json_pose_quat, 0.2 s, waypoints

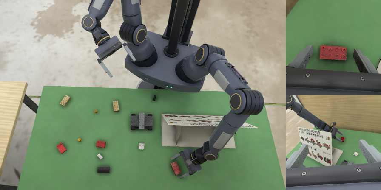R 317 -150 438, 48 81 -34, 79 -56 -25, 110. L 554 245 45, 41 -44 -80, -73 -69 0, 89. Base. Camera 769 94 1214, -42 -13 -90, -36 93 3
{"right": {"position": [0.317, -0.150, 0.438], "rotation": [0.349, -0.757, -0.310, -0.457], "gripper": 0.110}, "left": {"position": [0.554, 0.245, 0.045], "rotation": [0.125, 0.871, -0.376, 0.290], "gripper": 0.089}, "base": [0.000, 0.000, 0.000]}

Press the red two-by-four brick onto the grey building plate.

{"left": {"position": [0.556, 0.242, 0.029], "rotation": [0.124, 0.871, -0.375, 0.291]}}
